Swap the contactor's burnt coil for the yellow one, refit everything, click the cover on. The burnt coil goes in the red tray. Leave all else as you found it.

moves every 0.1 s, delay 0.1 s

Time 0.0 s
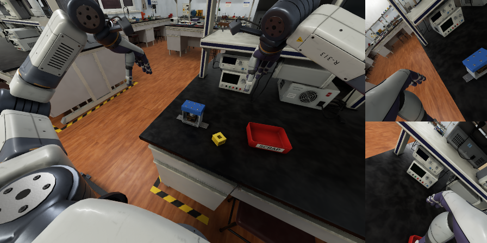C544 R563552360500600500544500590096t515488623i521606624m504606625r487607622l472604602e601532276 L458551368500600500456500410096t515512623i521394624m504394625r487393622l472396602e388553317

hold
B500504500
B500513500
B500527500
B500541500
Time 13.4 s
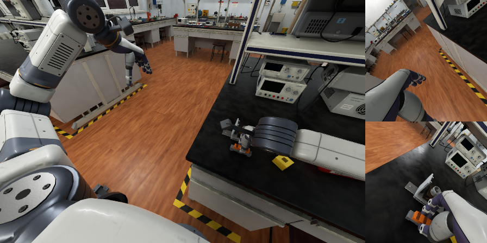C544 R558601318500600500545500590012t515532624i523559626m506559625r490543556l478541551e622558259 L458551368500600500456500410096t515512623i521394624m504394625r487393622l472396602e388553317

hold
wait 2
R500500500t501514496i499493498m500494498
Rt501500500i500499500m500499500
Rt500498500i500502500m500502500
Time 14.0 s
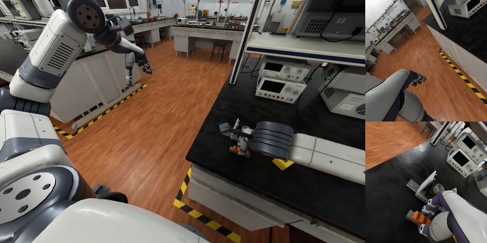C544 R558604318500600500544500590013t515532624i523559626m506559625r490543556l478541551e622559258 L458551368500600500456500410096t515512623i521394624m504394625r487393622l472396602e388553317

Rt500496500i500504500m500504500
R500499500t500492499i500511499m500510499r500499502l500499502
R500497500t500499500i500503500m500502500r500498503l500499504
R500489500t500490500i500512500m500511500r500498506l500499503
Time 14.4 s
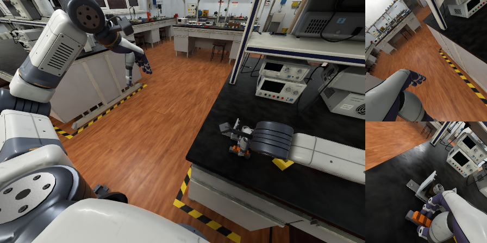C544 R558603318500600500544500590025t515525624i523566626m506566625r490542557l478541552e622559258 L458551368500600500456500410096t515512623i521394624m504394625r487393622l472396602e388553317

R500480501t500493500m500509500
R503472507l500500502
R507469515r500500502
R512469526r500500502
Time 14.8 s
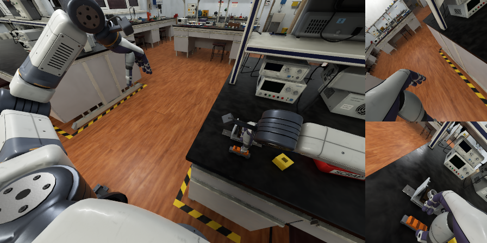C544 R559595320500600500544500590042t515518624i523575626m506575625r490540562l478540555e622555259 L458551368500600500456500410096t515512623i521394624m504394625r487393622l472396602e388553317

R516472533r500500502l500500502
R518479536r500500502
R517487535r500500502
R511507523l501500501
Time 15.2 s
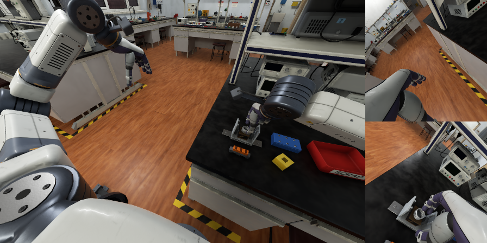C544 R566584335500600499544501590043t515518624i523576626m506576625r490540565l478540558e620549261 L458551368500600500456500410096t515512623i521394624m504394625r487393622l472396602e388553317

R505524510t500506500i500492499m500494500l501499502
R502528502t500512500i500486499m500488500
R501521500t500512500m500488500
R500511499t500510500i500495500m500493500
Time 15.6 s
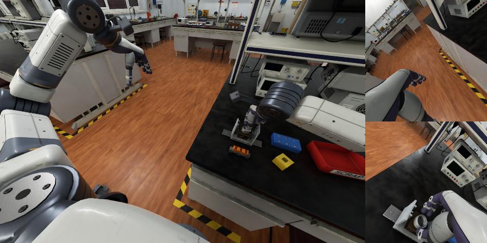C544 R568593338500600500544500590025t514525625i524565625m506566625r490540566l479539560e620553261 L458551368500600500456500410096t515512623i521394624m504394625r487393622l472396602e388553317

R499506499t501501500i500499500m500500499
R500504500t501507498i499497499m500498499r500500499l500500499
Rt502513496i499493498m500494498r500500497l500500497
Rt502517494i499491497m500492497l501500497
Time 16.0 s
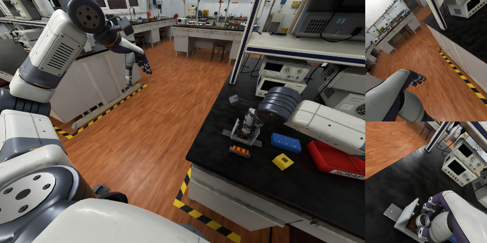C544 R568594338500600500544500590025t515526625i523565625m506566625r490540566l479539559e620554261 L458551368500600500456500410096t515512623i521394624m504394625r487393622l472396602e388553317

Rt502517495r500500497
Rt501517495i499490497m500492497r500500497l501501498
R499497500l501500498
R499492500r500500497l500500498
